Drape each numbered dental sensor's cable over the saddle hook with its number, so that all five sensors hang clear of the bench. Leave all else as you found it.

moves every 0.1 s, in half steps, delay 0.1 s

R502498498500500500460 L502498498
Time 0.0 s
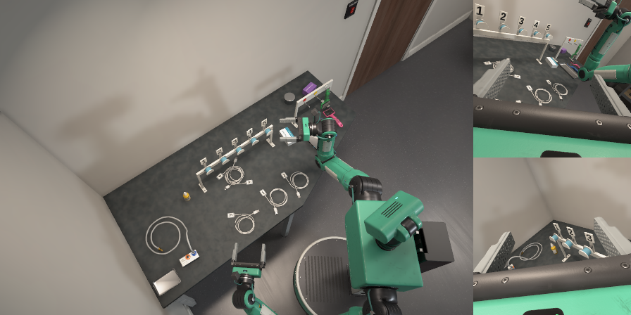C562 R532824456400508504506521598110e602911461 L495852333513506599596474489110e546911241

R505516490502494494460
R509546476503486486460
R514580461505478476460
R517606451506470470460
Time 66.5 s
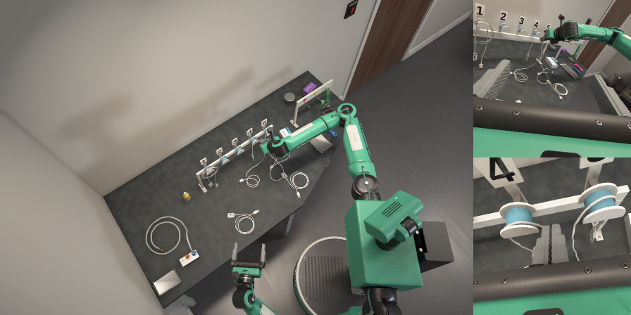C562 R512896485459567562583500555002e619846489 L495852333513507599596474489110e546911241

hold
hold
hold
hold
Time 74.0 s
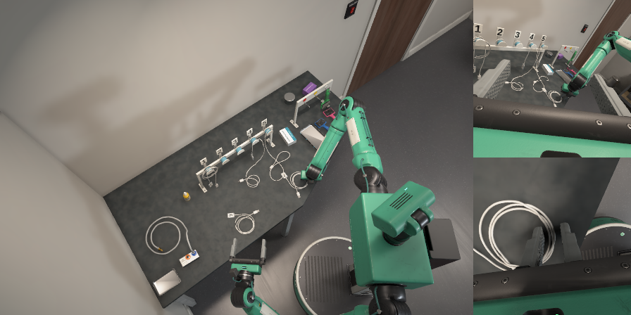C562 R581949447502598521600500490024e622831489 L495832333513507599596474489110e546891241

hold
hold
R502504500500500500496
hold
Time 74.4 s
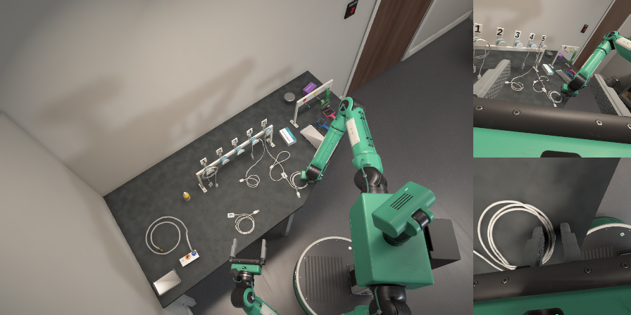C562 R581949447502598521600500490024e622831489 L495832333513507599596474489110e546891241

hold
R502504500502500502496
hold
R500506500500500500496
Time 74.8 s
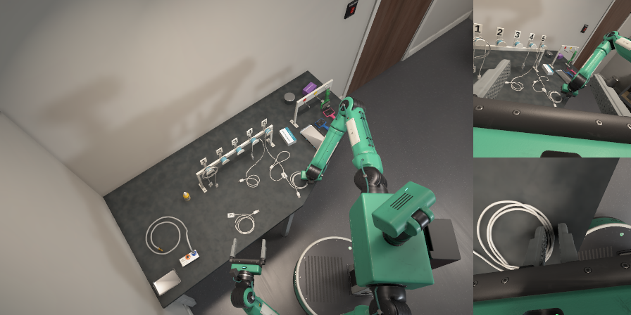C562 R581949447502598521600500490017e622831489 L495832333513507599596474489110e546891241

hold
R498506500500500502496
R498504500
R498504500500500502497
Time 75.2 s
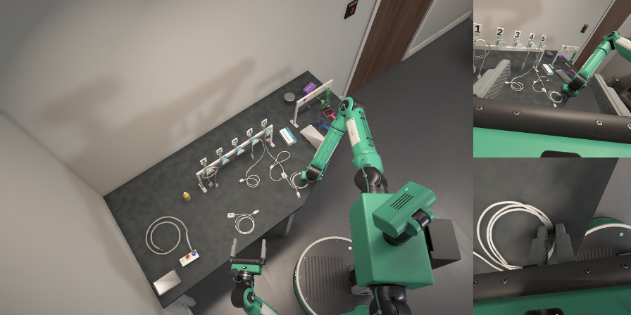C562 R581949447503598521600499490011e622831489 L495832333513507599596474489110e546891241

hold
R496504500500500502497
R496500500
R488476499
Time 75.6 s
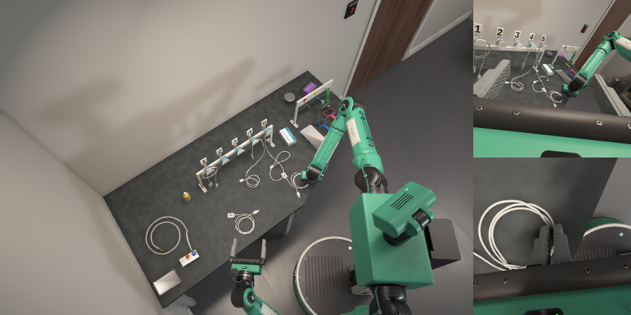C562 R582949447503598521600499490006e622831489 L495832333513507599596474489110e546891241

R482444499
R480418497
R482404493502498500506
R480398493502492498500
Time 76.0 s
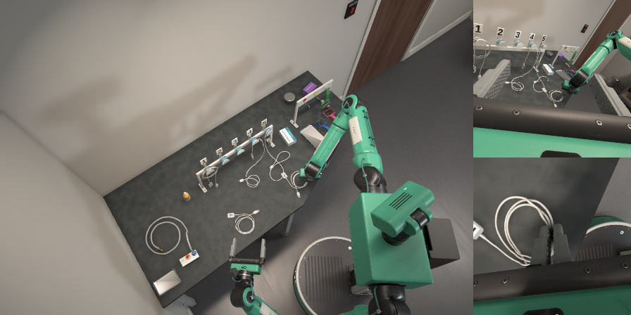C562 R577937447502598521600500490006e629826489 L495832333513507599596474489110e546891241

R478396495500484498500
R476394495502470498500
R474392495502456496500
R474390493504446494500
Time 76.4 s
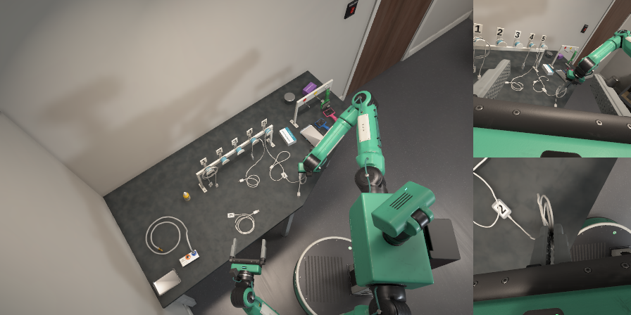C562 R572915446500598522600499506006e638821488 L495832333513507599596474489110e546891241

R472388493504442494500e526500497
R464388494504440496500
R456394494506440496500
R443414491506440496500
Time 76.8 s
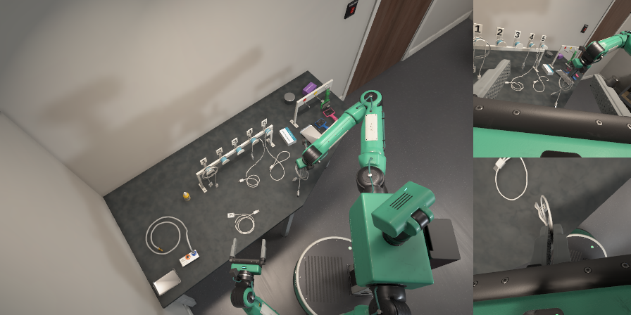C562 R565892445494597523589495546005e642821487 L495832333513507599596474489110e546892241

R431436490506440496500
R417460488506440498500
R409478487506442500500
R397486485506442500506
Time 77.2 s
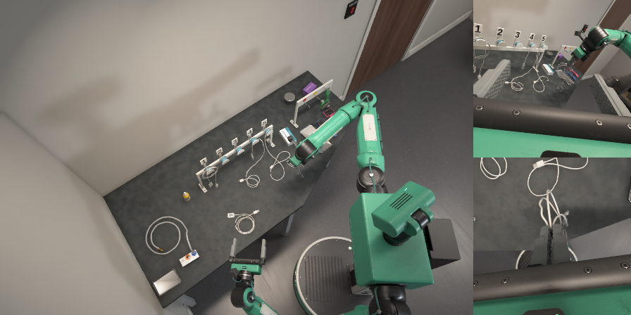C562 R553881444488597522565490575004e632823489 L495832333513507599596474489110e546892241

R391488486508442500500
R389488486508440502500
R389488486508440502500e411510491
R389488486506442504500e417504486
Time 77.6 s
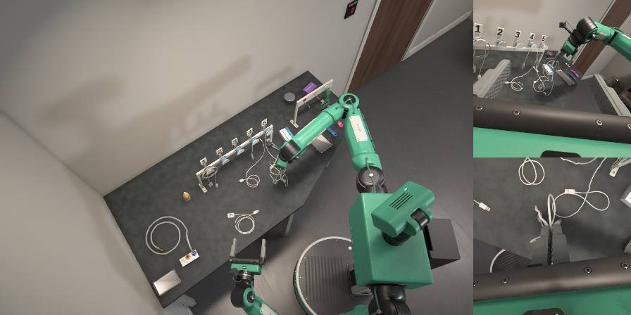C562 R530879441480596520527486595004e614827488 L495832333513507599596474489110e546892241

R387488484506442504500
R387490484506442504500
R389488486506442504500
R393488490506442506500
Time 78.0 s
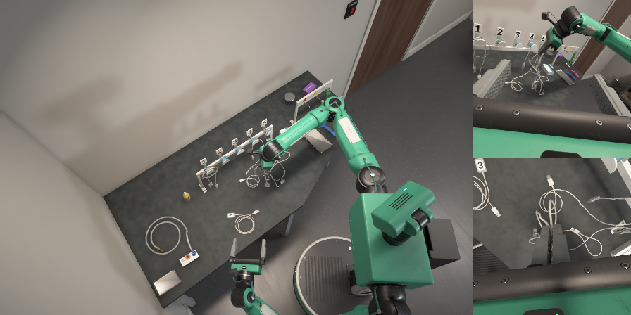C562 R503877438472595512481482596003e593829484 L495832333513507599596474490110e546891241

R396490493506444506500
R406494499504454506500
R416498504502466506500e447500477
R432504508502480504500
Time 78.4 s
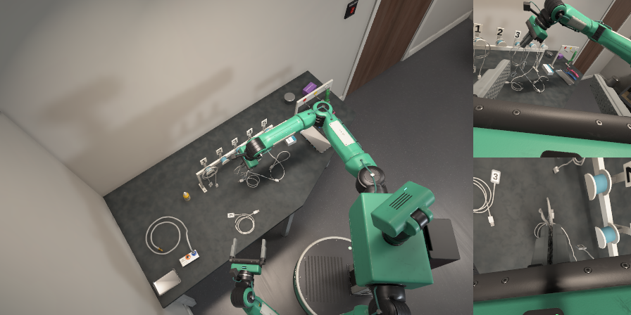C562 R481876437466594503448479583003e581830479 L495832333513507599596474489110e546892241

R446506511
R460504510
R473500511
R486498507
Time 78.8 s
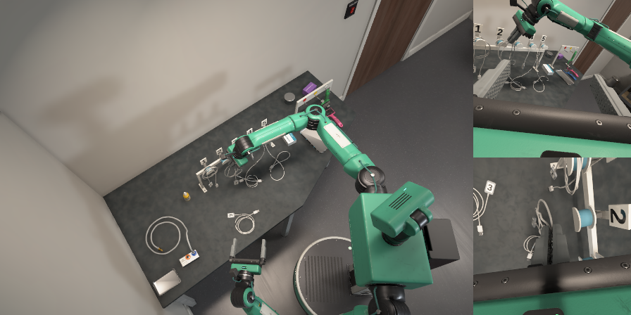C562 R471877439465594501443478579003e576830477 L495832333513507599596474489110e546892241

hold
hold
hold
hold
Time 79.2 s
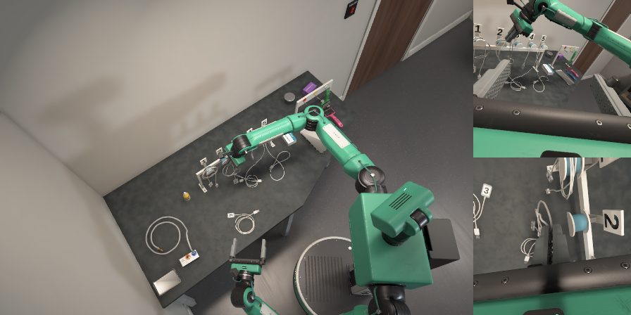C562 R469877440465594502443477579003e574830476 L495832333513507599596474489110e546892241

hold
hold
hold
hold
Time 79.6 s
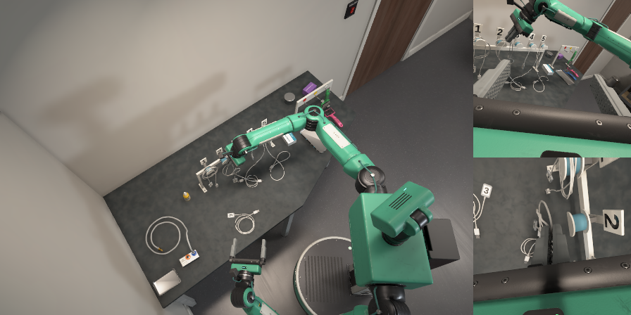C562 R469878440465594502443477579003e574831476 L495832333513507599596474489110e546892241

hold
hold
hold
hold
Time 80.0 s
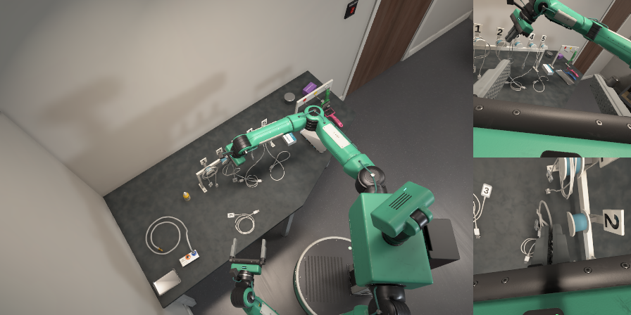C562 R469878440465594502443477579003e574830476 L495832333513507599596474489110e546892241

hold
hold
hold
R493498516
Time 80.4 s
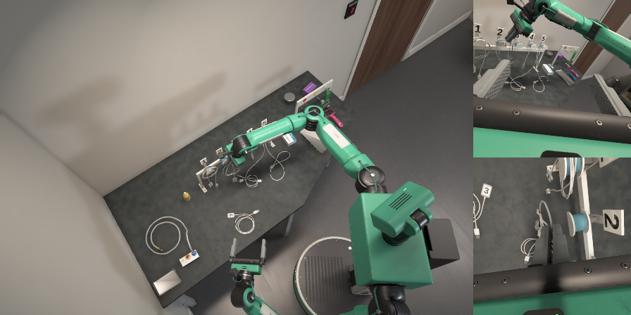C562 R469878440465594502443477579003e574830476 L495832333513507599596474489110e546892241

R482498533
R476498539
R478498535
R481502529
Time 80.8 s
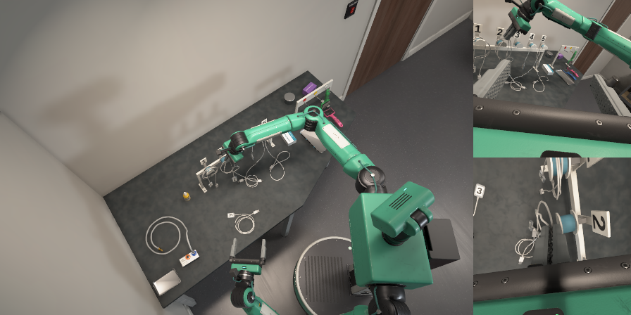C562 R465878446465594501443478579003e573831475 L495832333513507599596474489110e546892241

R483508525
R491516518
R499522514
R513518513
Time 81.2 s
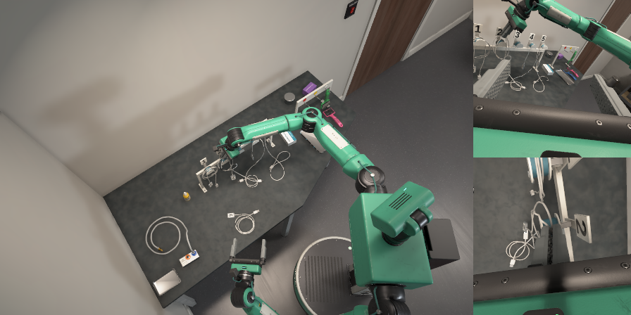C562 R462881452465594501443478579003e572832474 L495832333513507599596474489110e546892241

R523512517
R521504511
hold
R489494489
